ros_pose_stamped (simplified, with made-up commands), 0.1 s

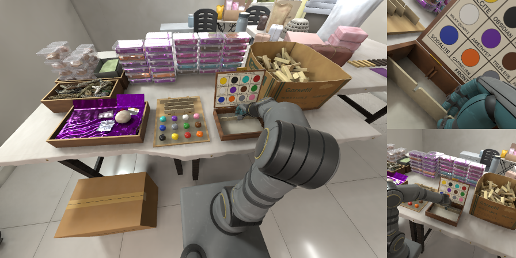R 457 -156 29, 11 2 -99, 99 -6 11, 11, tips 12 28 104, 20 51 105, 5 51 105. Base. Camera 14 148 525, 62 -9 -78, -14 -99 0
pose: {position: {x: 0.4570, y: -0.1560, z: 0.0287}, orientation: {x: 0.727, y: 0.684, z: 0.047, w: 0.029}}
gripper: {position: 0.0106}
thumb: {thumb_x: 0.0123, thumb_y: 0.0279, thumb_z: 0.1044}
index: {index_x: 0.0202, index_y: 0.0506, index_z: 0.1048}
middle: {middle_x: 0.0052, middle_y: 0.0515, middle_z: 0.1047}
base: {forward: 0.0000, left: 0.0000, turn_left: 0.000}

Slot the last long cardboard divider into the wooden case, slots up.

pose: {position: {x: 0.4571, y: -0.1558, z: 0.0331}, orientation: {x: 0.727, y: 0.684, z: 0.047, w: 0.030}}
gripper: {position: 0.0118}
thumb: {thumb_x: 0.0124, thumb_y: 0.0266, thumb_z: 0.1044}
index: {index_x: 0.0202, index_y: 0.0515, index_z: 0.1048}
middle: {middle_x: 0.0052, middle_y: 0.0522, middle_z: 0.1048}
base: {forward: -0.0001, left: 0.0000, turn_left: 0.000}
